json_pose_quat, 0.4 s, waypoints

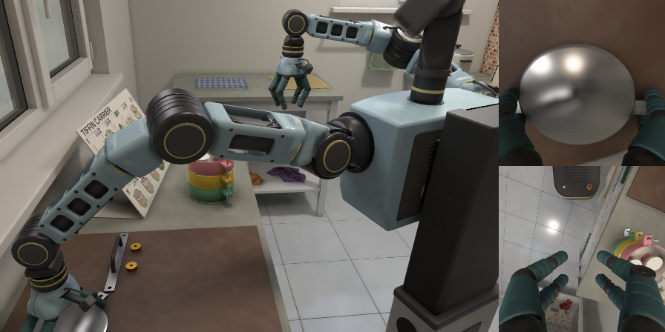R 473 48 302, 0 0 -100, 0 100 0, 38, tips 19 -26 131, 19 28 131, -19 28 131, -19 -28 131. L 164 729 12, 1 0 -100, -65 76 -1, 112, tips 19 84 120, 19 -84 120, -19 -84 120, -19 84 120. Base. Camera -461 672 636, 79 -42 -44, -46 -89 2
{"right": {"position": [0.473, 0.048, 0.302], "rotation": [0.002, 0.000, -1.000, 0.001], "gripper": 0.038, "thumb": [0.019, -0.026, 0.131], "index": [0.019, 0.028, 0.131], "middle": [-0.019, 0.028, 0.131], "ring": [-0.019, -0.028, 0.131]}, "left": {"position": [0.164, 0.729, 0.012], "rotation": [0.006, -0.347, 0.938, -0.003], "gripper": 0.112, "thumb": [0.019, 0.084, 0.120], "index": [0.019, -0.084, 0.120], "middle": [-0.019, -0.084, 0.120], "ring": [-0.019, 0.084, 0.120]}, "base": [0.000, 0.000, 0.000]}

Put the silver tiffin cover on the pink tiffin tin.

{"right": {"rotation": [0.001, 0.000, -1.000, 0.001], "gripper": 0.036, "index": [0.019, 0.026, 0.131], "middle": [-0.019, 0.026, 0.131], "ring": [-0.019, -0.026, 0.131]}, "left": {"position": [0.105, 0.659, 0.012], "rotation": [0.001, -0.179, 0.984, -0.001]}}
